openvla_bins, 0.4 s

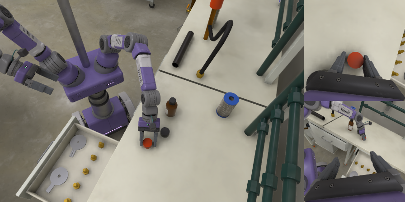R -407 -70 845, 80 40 44, 16 57 -81, 94. L -17 197 971, -5 93 35, -100 -6 1, 52. Camera 1983, 2 -53 -85

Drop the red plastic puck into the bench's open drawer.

128 128 128 128 128 128 255 125 127 125 127 129 128 93
